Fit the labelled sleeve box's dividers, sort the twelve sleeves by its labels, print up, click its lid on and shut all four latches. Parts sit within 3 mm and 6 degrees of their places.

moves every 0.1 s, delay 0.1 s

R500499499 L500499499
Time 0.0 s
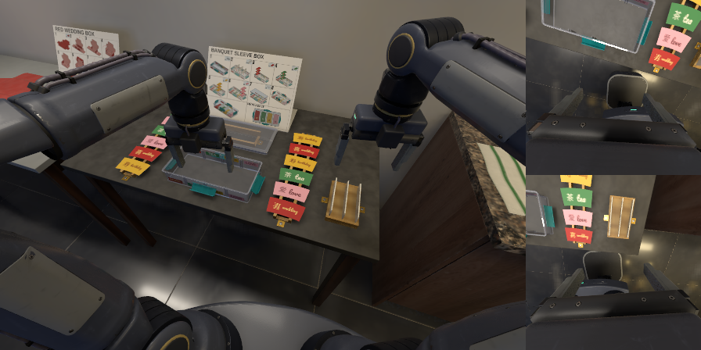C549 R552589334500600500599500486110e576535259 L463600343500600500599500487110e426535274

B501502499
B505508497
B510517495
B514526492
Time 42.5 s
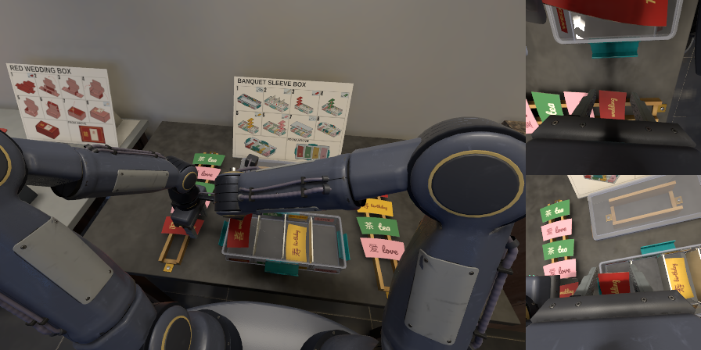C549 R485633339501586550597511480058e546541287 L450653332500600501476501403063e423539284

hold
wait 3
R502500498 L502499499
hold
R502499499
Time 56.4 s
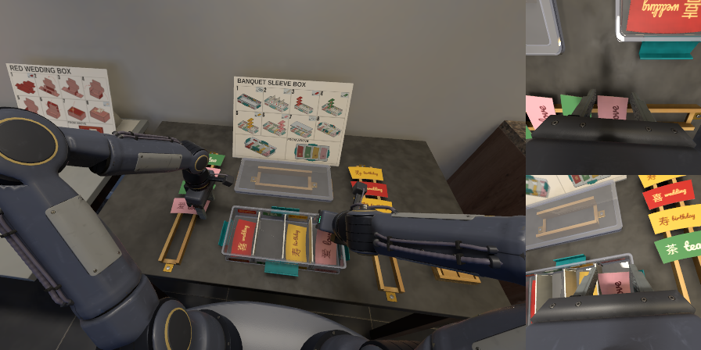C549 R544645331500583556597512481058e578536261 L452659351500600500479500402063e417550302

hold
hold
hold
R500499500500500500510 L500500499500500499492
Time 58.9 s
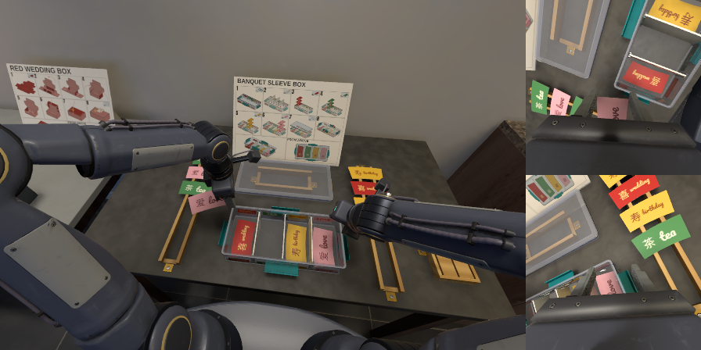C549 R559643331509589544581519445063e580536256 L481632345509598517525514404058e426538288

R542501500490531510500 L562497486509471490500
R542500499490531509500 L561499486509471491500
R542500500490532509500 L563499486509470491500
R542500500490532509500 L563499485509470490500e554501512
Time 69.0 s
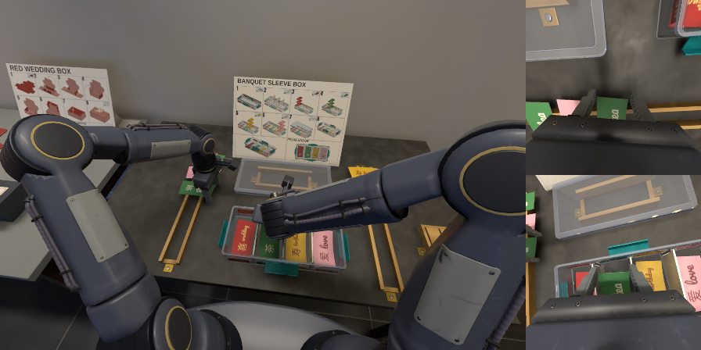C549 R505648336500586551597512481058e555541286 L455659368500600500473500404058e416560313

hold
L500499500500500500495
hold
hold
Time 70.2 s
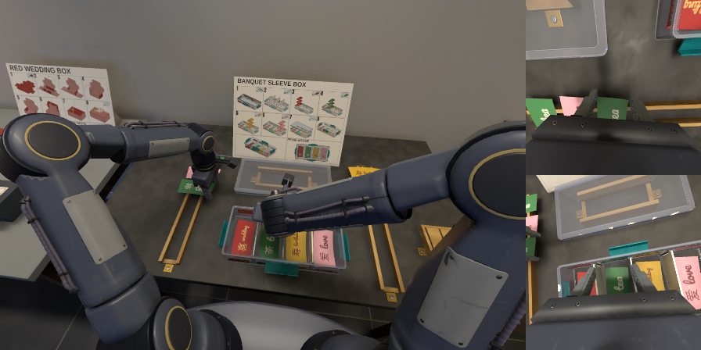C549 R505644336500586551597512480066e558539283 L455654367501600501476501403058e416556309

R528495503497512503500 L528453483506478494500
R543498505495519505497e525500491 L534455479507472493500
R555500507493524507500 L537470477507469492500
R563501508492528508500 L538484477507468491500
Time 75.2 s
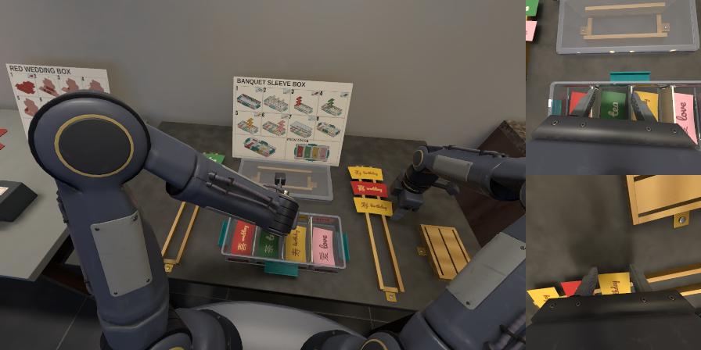C549 R603659349500600501472501404058e593555286 L504648337500587549598511481066e452539297

hold
hold
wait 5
R498490499500499500500 L499493499
R495480498501497499500 L498487500500501500500
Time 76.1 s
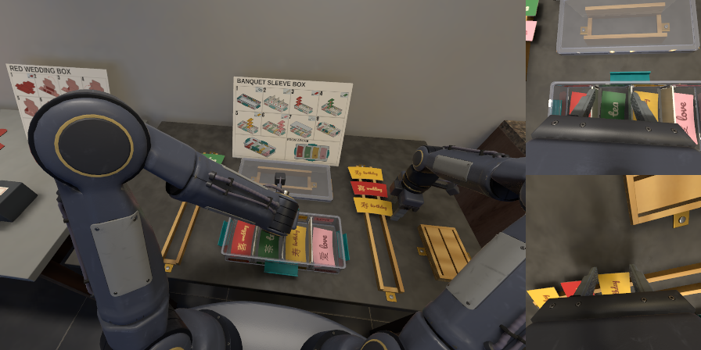C549 R603659349500600500472500404058e593554285 L504648337500587549598511481066e451539296

R486466497502492498500 L496487502500503501500
R475456494503486496500 L493491506499506501500
R460452492505478494500 L486495515497513503500
R450456490507472493500 L478498523495521505497
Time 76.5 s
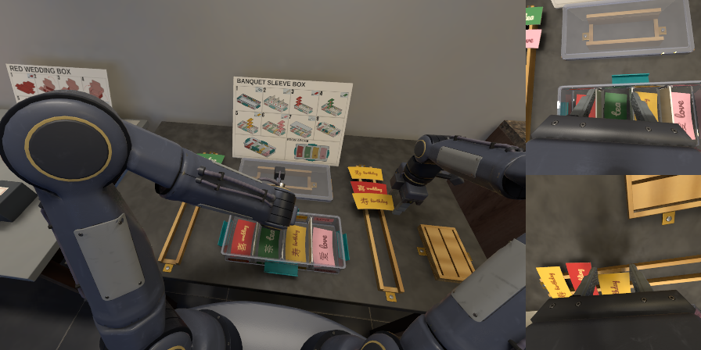C549 R595644348504600505488505401058e586545275 L502643339502588548596512474066e444538295

R448470489507470492500 L473500528494525507500
R450484490507471492500 L471500530493528508500
R451494491507471493500 L471500531493529508500
R451497490507472493500 L471500531493528507500
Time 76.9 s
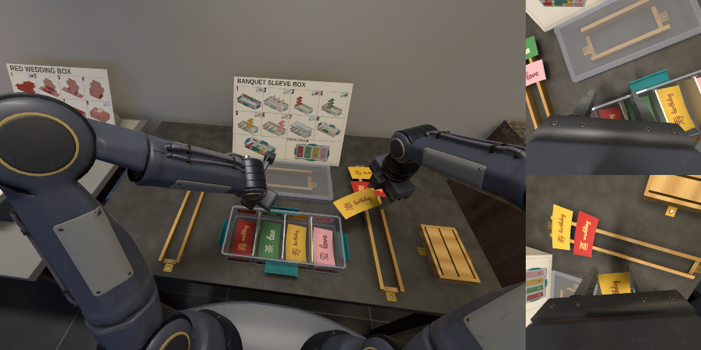C549 R574633344511598519533514407058e581538264 L491643352509593536577516439063e432541298

R449498489507471493500 L469500531493529508500
R446499489507470493500e496497496 L466500533493532509500e475522521
R443499489508468492500 L464500535492534509500e477526525
R441499489508467492500 L464500536492534509500e483528527
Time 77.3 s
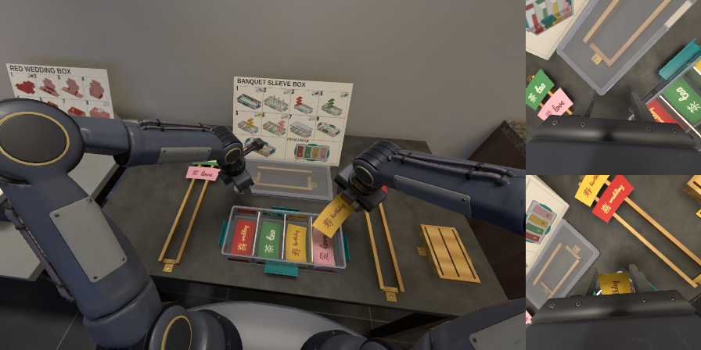C549 R551632340510593534572517432058e578537262 L477643366511597521541515410063e422550306

R444498488507469492500 L465500534493533509500
R452498489507473493500 L465501533493531509500
R463500492505479495500 L469505530494528508500
R477501495503487498500 L477514523495522506500
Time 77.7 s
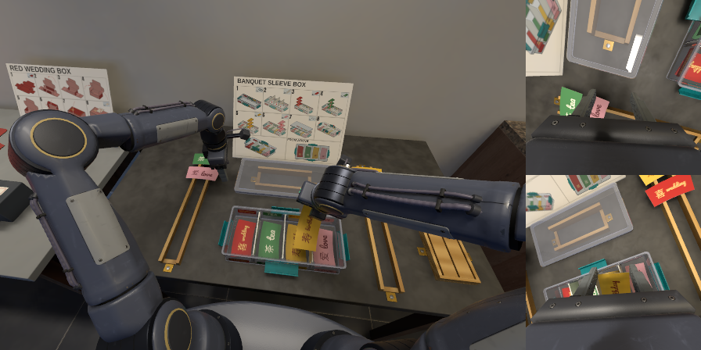C549 R529632335503588547595512471058e575536265 L462644381504600505493505400063e419562317

R489501497501494499500 L486520514497514504500
R497502498 L494519506
R500502499500499500500 L499513501
L500506499501500501500
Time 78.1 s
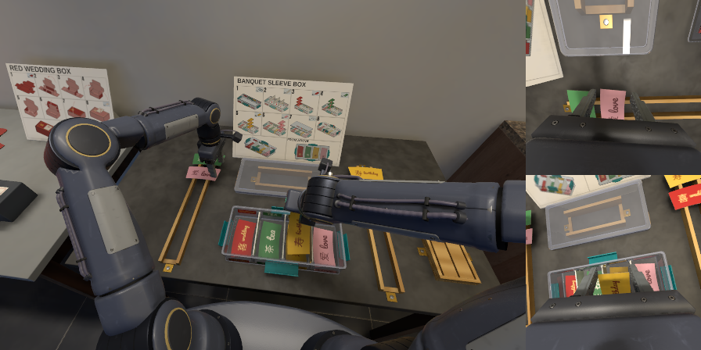C549 R524633334500587548597511480058e574536266 L457652387501600500476500403063e419568322

hold
hold
L500499499500500500500
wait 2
R501500498
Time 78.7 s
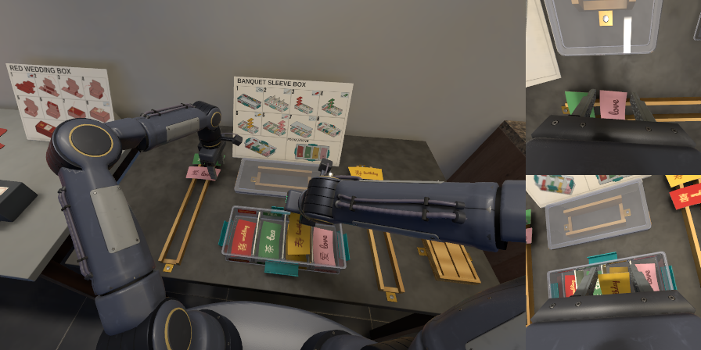C549 R524633335500587548597511480058e574536266 L457653387500600501476500403063e419568322

hold
R501500499
hold
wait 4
R501502499500501500500 L500501499
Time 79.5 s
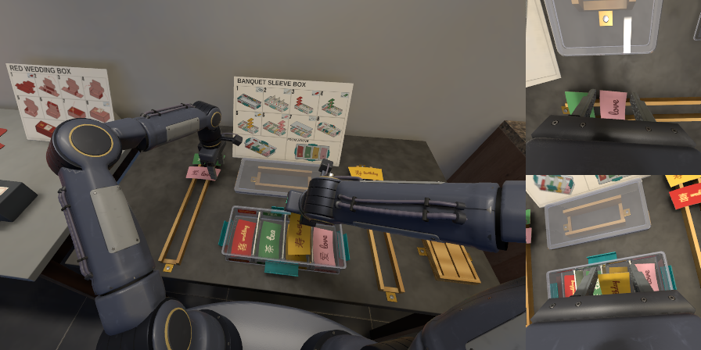C549 R524633334500587548597511480058e574536266 L457653387500600501476500403063e419568322

R501506500 L500502498
R501513500501501501500 L500506498499500500500
R500518500 L500509499
R500522500 L501511499
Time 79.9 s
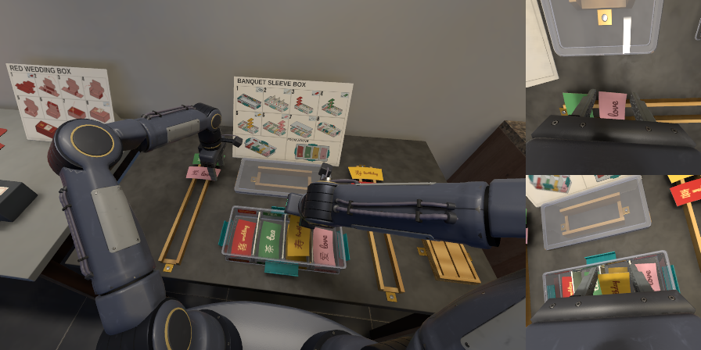C549 R525639335500587549597512479058e572537270 L457655387500600500476500403063e419570323

R500523499 L500510499
R500519499500500500500 L500508499
R500513499 L500506499
R501507499
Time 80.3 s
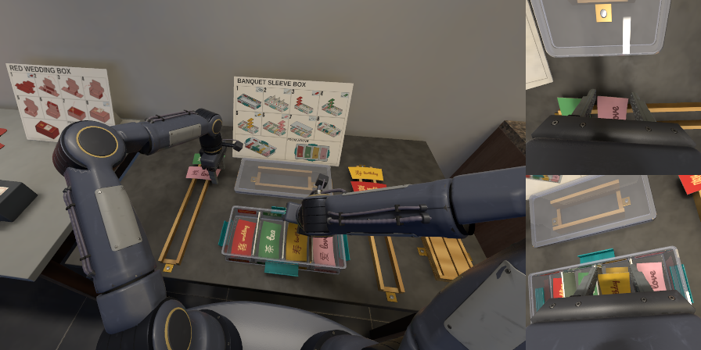C549 R525647335500587549597512479058e570539277 L457659386500600500476500403063e420571324

hold
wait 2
R500499499500500500510 L500499499500500500492
R500499499500500500508
hold
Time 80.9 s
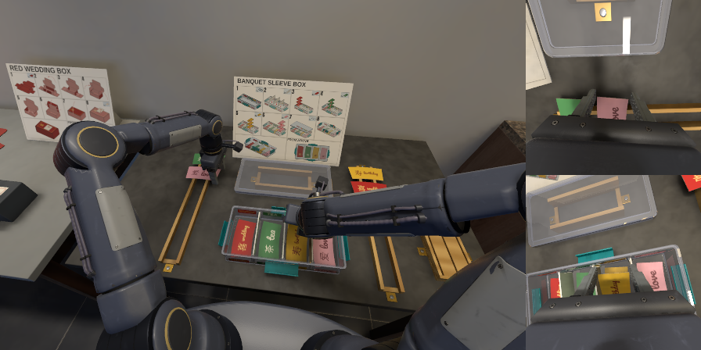C549 R525648335500587549597512479058e569539277 L457660386500600499476499403063e419571324

hold
hold
L501499499501500500494
hold
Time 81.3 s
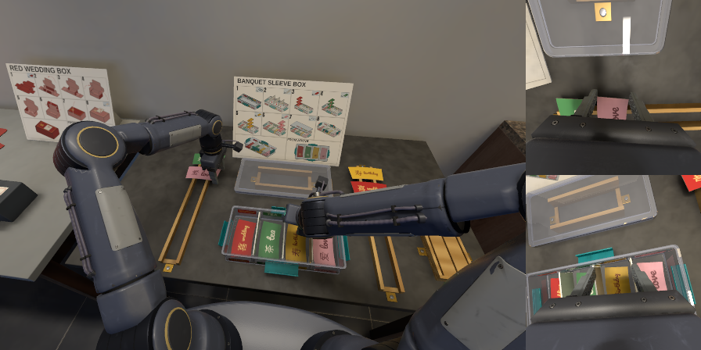C549 R525648335500587549597512479066e569539277 L457660386500600500476500403058e419571324

L500499499500500500500
hold
hold
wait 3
L502499499
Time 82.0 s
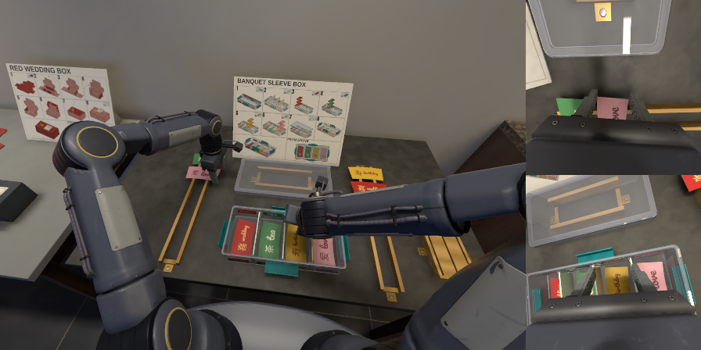C549 R525648335500587549597512479066e569539277 L457660386500600500476500403058e419571324

hold
hold
hold
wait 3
R500493499 L501490499
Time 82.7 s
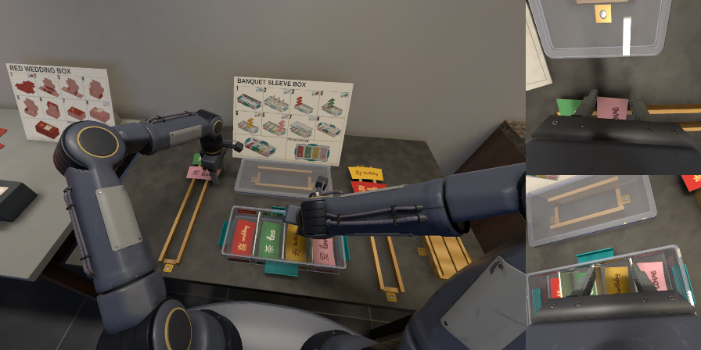C549 R525648335500587549597512479066e569539277 L457659386500600500476500403058e420571324

R501487499 L504480497501498500500
R506487501500503501500 L514466490502493498500
R512491503498506502500 L526456483503488496500e502475482
R526495509496513503500 L540450475505482495500e506469476
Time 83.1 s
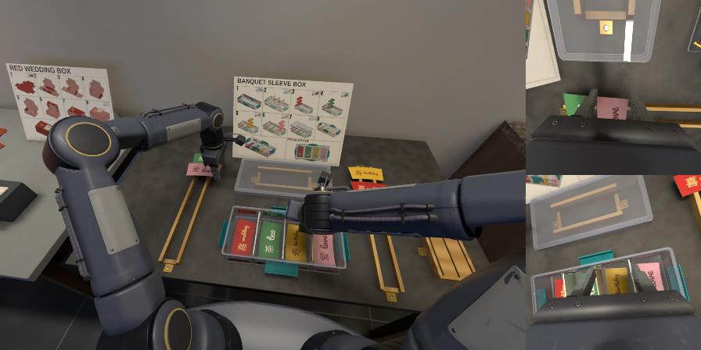C549 R527643336501588548596513474066e572538273 L463646383503600503486503401058e420563319

R540499515495521505497 L548455469507477494500
R552501520493527507500 L555466466508474492500
R558500522492530508500 L555480465507473491500
R560500524492532508500 L554491466507473491500
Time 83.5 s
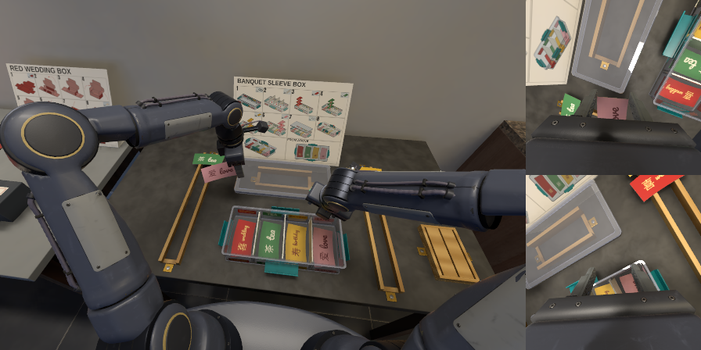C549 R548643344508593537578517440065e577539272 L485632369510598517523514404058e426550307

R559500523492532508500e516511511 L554496466507473492500
R558500522492531507500e517513515 L553499466507473492500
R558500522492531507500 L552499465508473492500
R557500523492531508500 L551499465508473492500
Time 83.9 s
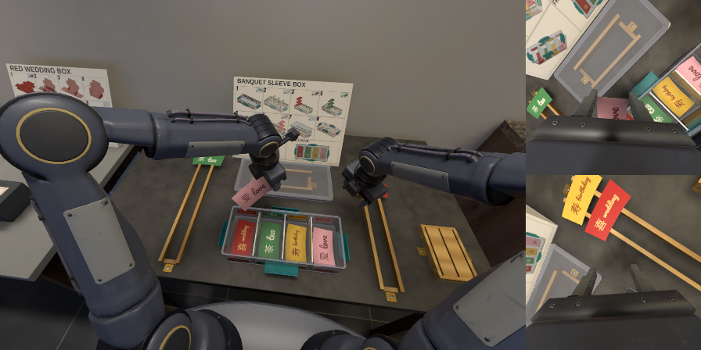C549 R573644354510598520539514409063e584545278 L508631354511594532561519423058e439543302

R557500523493531508500 L552498466508473492500e544495495
R557501523492532507500 L553498465508473491500
R553502521493530507500 L552498465507473491500
R541509517495523506500 L546498468507475492500
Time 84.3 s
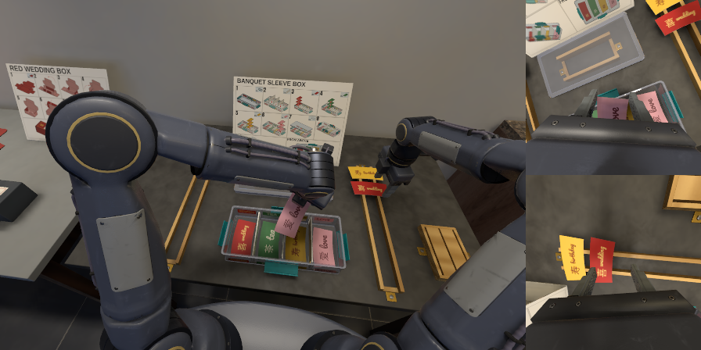C549 R597644364503600504492505400063e590555289 L530631340506588547588517455058e460541299

R530517512496517504500 L540499471506478493500
R515520507498509501500 L528500480504485495500
R505517503 L516501488503491497500
R500509500 L506501494
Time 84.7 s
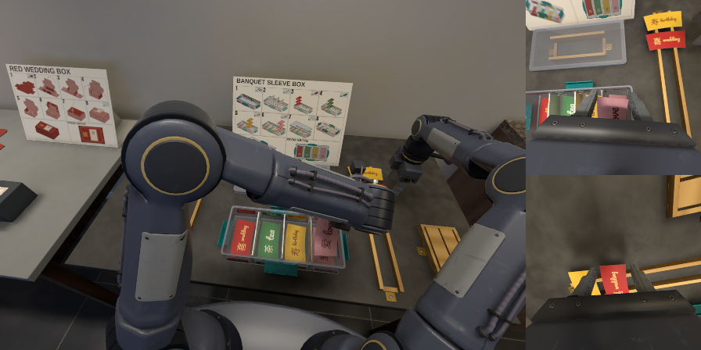C549 R606652368500600500476500403063e592563296 L543631331500584554597513479058e475542294

R499503499500500500500 L500502498
hold
L499501499500499500500
L499500499
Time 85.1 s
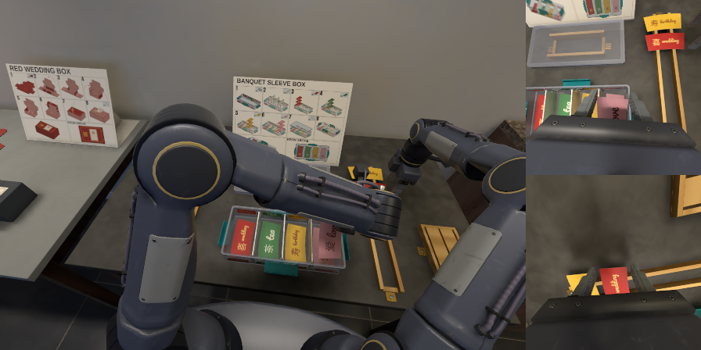C549 R606653368500600500476500403063e593564296 L544632331500584554597513480058e476543294

hold
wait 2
R498498499 L498499499
hold
R498498500
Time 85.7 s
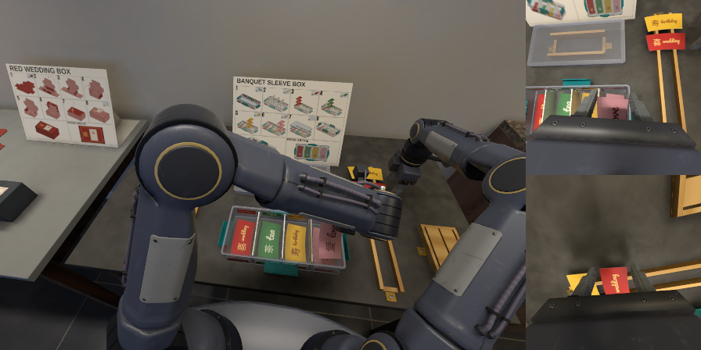C549 R605653368500600500476500403063e593563296 L544632331500584554597513480058e476543294

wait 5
R499499499
hold
hold
R499500499 L498502500
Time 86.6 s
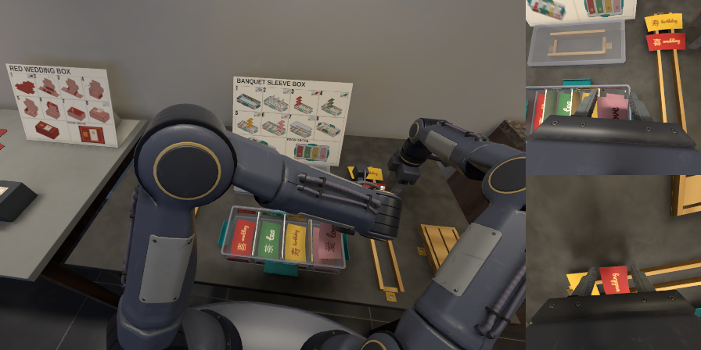C549 R605653368500600500476500403063e593564296 L544632331500584554597513480058e476543294

R499502499 L498506500500500499500
R499505499 L498513500
R499508499 L498518499
R499510499 L499522499
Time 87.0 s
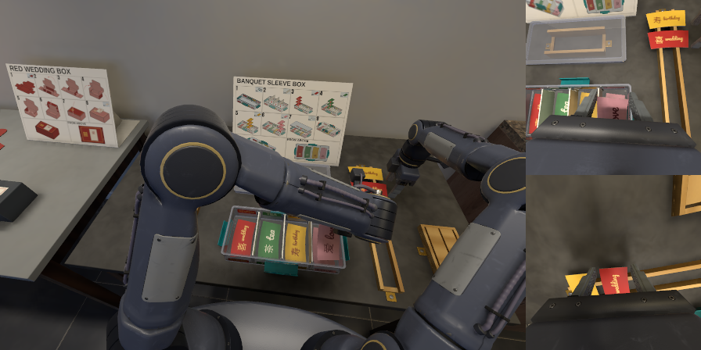C549 R605655368500600500476500403063e593564297 L543637331500584554597512481058e478544295

R499511499 L499524499
R499508500 L499519499e509507507
R499505499 L499512498
L499506499
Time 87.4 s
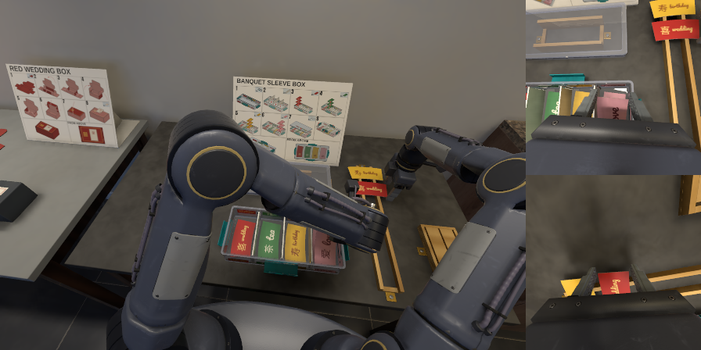C549 R605659368500600500476500403063e593566298 L543645331500584554597512481058e482547297

hold
hold
R499498500500500500492 L499500499500500500510
L499500499500500500508
hold
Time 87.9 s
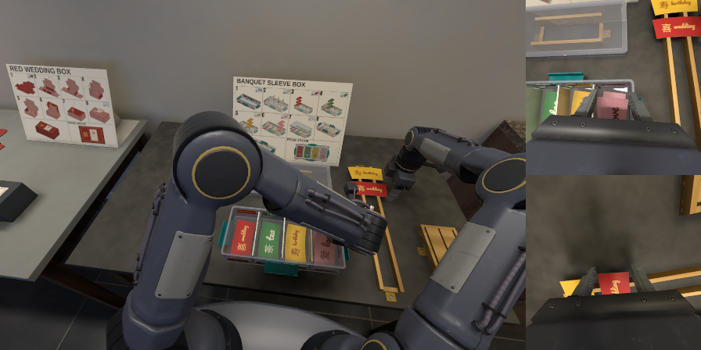C549 R605659368500600500476500403063e593566298 L543646331500584554597512481060e483547297

hold
hold
R499499499501500499494
hold
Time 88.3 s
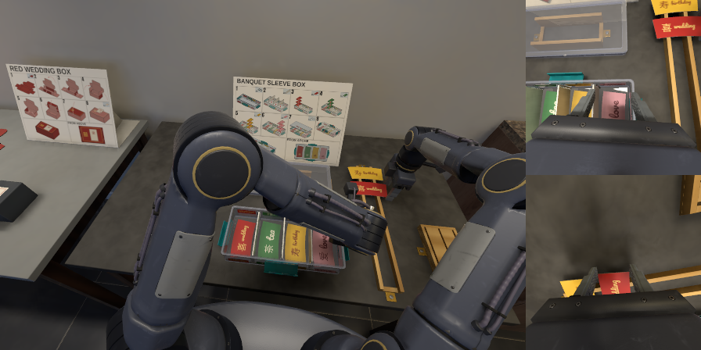C549 R605659368500600500476500403058e593566298 L543646331500584554597512480066e483547297

R499499499500500500500
hold
hold
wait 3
L498499497500500500460
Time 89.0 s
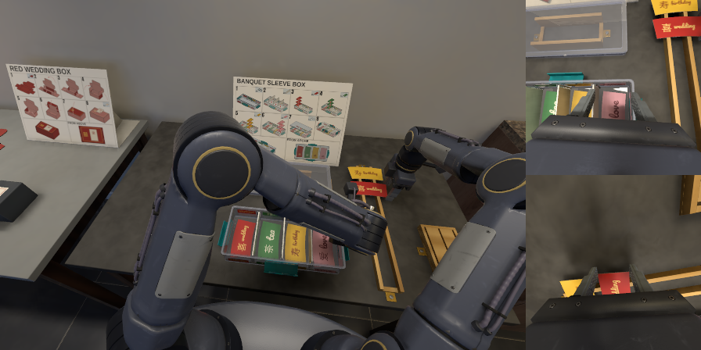C549 R605659368500600500476500403058e593566298 L543646331500584554597512480066e483547297

L498499494500500500460
L497499489500500500460
L496499485500500500460
L496500485500500499470
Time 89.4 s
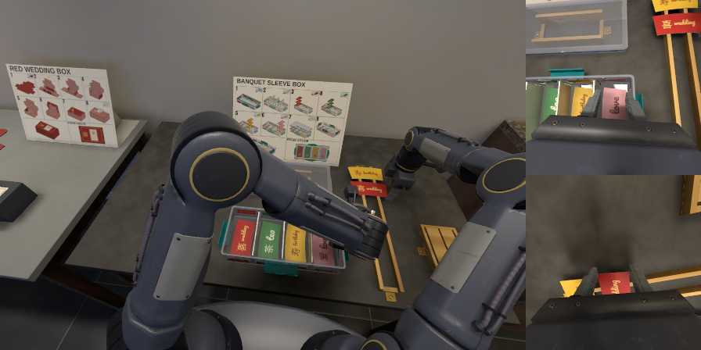C549 R605659368500600500476500403058e593566298 L542646327500584554597512480030e482546295

L496501488
L498504492
L499509496
L499516498
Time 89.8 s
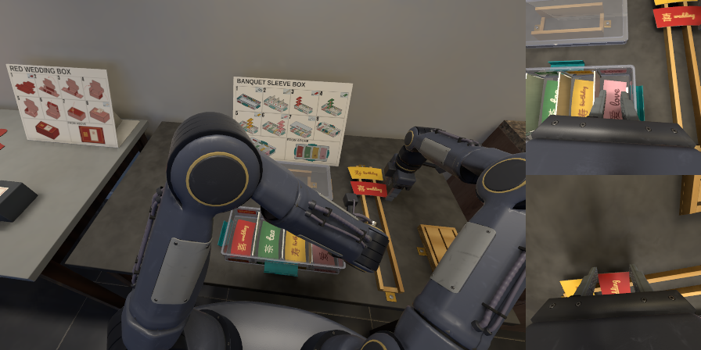C549 R605659368500600500476500403058e593566298 L542648323501584554597512480026e484546294

L499522499
L499523499
L499521499
L499515499
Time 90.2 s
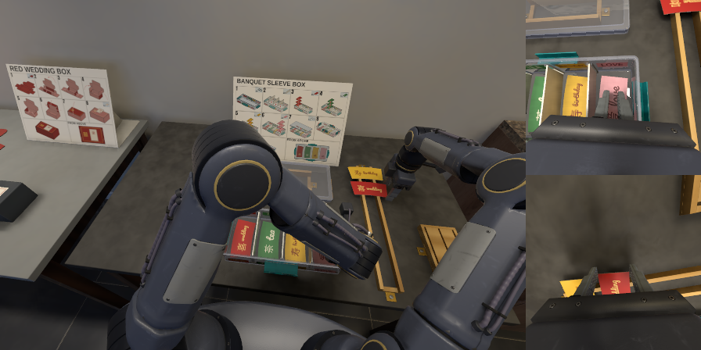C549 R605659368500600500476500403058e593566298 L542658323501584554597512481014e489550295

L499509500
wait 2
L499501500
L498501501
L498501502
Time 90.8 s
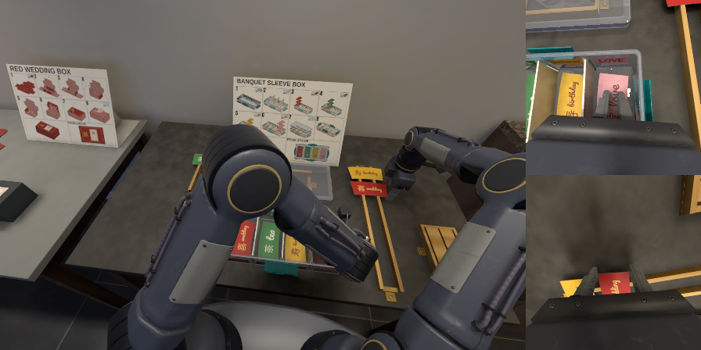C549 R605659368500600500476500403058e593566298 L542660324501584554597512480014e491551295

hold
L499500501
L499497501
L499486501
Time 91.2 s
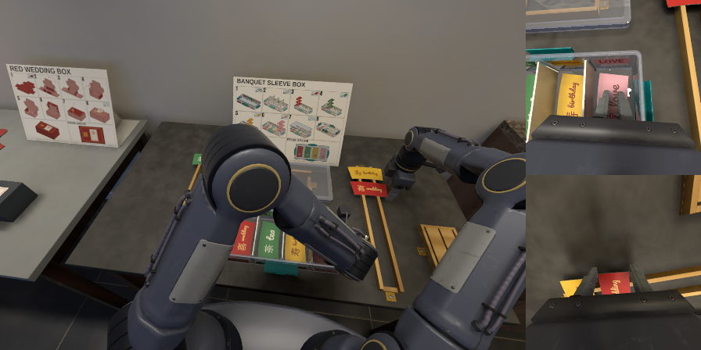C549 R605659368500600500476500403058e593566298 L542660324501584554597512480014e490550296

L499472501501500500540
L500465505500500500540
L502467511500500500540e481492504
L503480515500500500540
